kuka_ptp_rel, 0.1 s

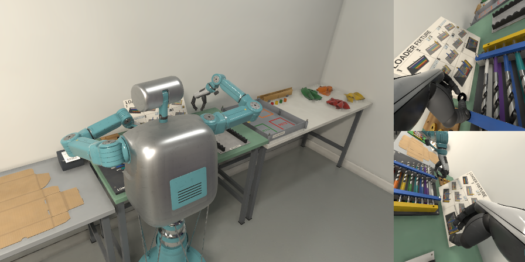R joints 108 95 -77 109 115 -78 -29, 399 -419 227, 1 0 -100, 71 71 0, 19, tips 15 30 125, 24 63 125, 7 64 126. L joints 81 23 -74 114 52 -77 43, 459 -21 97, 0 0 -100, -72 70 -1, 9, tips 17 -30 107, 18 -62 108, 6 -45 64. Torso joints 270. Base. Camera -860 506 970, 70 -51 -50, -57 -82 5

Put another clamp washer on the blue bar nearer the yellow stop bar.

R: GRIP(18.7)
L: PTP_REL {A1 0.54, A2 -4.25, A3 -0.71, A4 -3.11, A5 -0.90, A6 -0.45, A7 1.13}
L: GRIP(0.0)
